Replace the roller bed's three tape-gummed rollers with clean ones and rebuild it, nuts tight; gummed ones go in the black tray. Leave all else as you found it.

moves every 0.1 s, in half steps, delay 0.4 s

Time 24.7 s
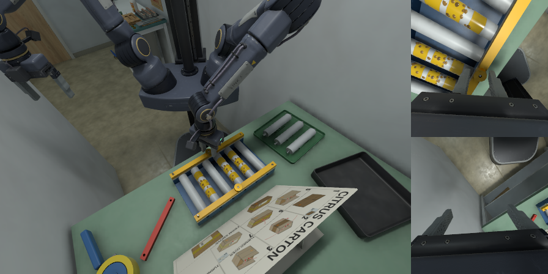C551 R370585370500600500600500498110e391506443 L490648349500600500418500557036e546538372

L504498500500430500500
L504498500500402500500
L504498500500396500500
L504498500500396498500
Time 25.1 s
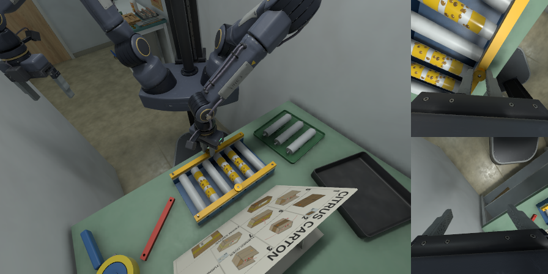C551 R370585370500600500600500498110e391506443 L490648350500600500418500557024e546538372

L504498500500396498500
L504498500500392498500
L504498500500394498500
L504498500500394498500
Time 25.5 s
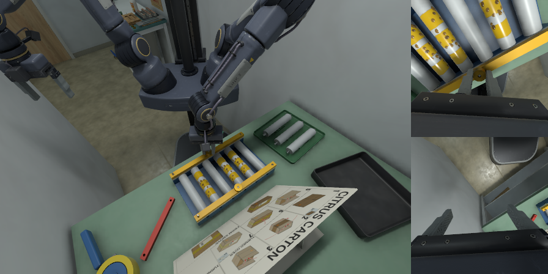C551 R370585370500600500600500498110e391506443 L490648350500600500400500497024e543535373

L504498500500394498500
L504498500500394498500
L504498500500394498500
L504500500500394498500
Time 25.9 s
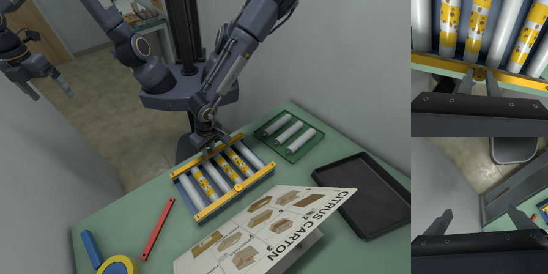C551 R370585370500600500600500498110e391506443 L490648350500600500431500427024e537531375

L504500500500394498500
L504500500500396498500
L504500500500396500500
L504500500500394500500
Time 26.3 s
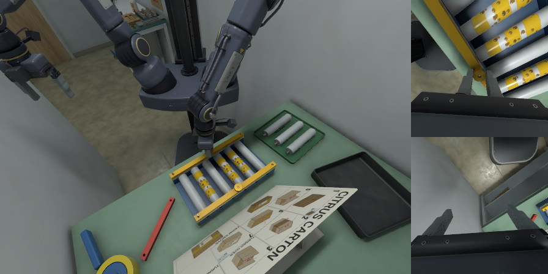C551 R370585370500600500600500498110e391506443 L490648350500600500504500400024e529527377

L504500500500394500500
L504500500500396500500
L504500500500396498500
L504500500500394498500
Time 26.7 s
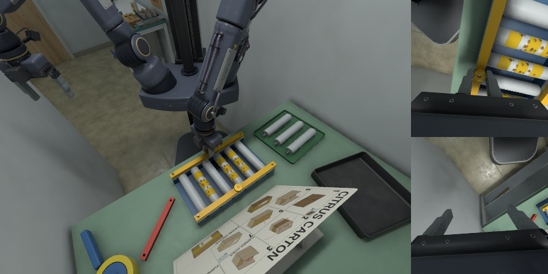C551 R370585370500600500600500498110e391506443 L490648350500600500574500433024e522524379

L504500500500394500500
L504500500500396500500
L504500500500394498500
L504500500500396498500
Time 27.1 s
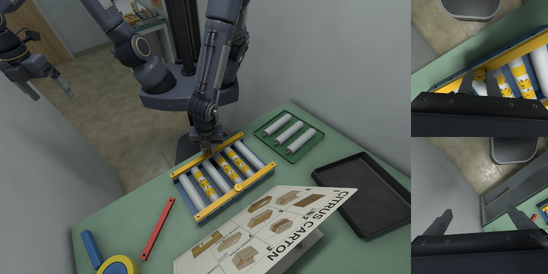C551 R370585370500600500600500498110e391506443 L490648350500600501600500505024e513521382

L504500500498396498500
L504500500500394498500e460502513
L504500500500396498500
L504500500500422498500
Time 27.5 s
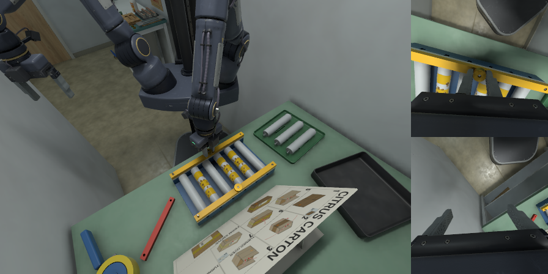C551 R370585370500600500600500498110e391506443 L490648350499600501573500568024e505521385

L504500500500466498500
hold
hold
L502500502500500500500
